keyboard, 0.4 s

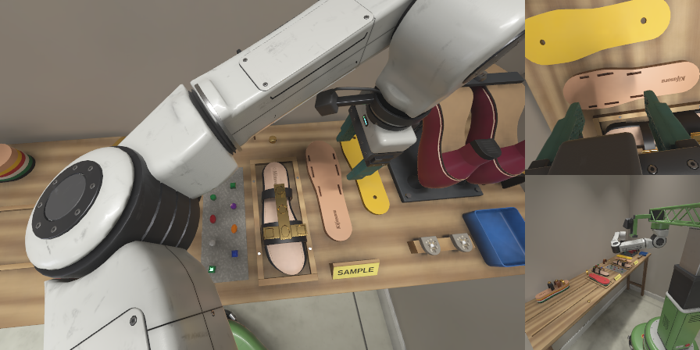R 171 329 189, -1 100 3, 9 3 -100, 74. Base. Head 40 66. Camera 441, 0 91 41, 100 0 0

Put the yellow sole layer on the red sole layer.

> d31 f23 s1 k1 e33
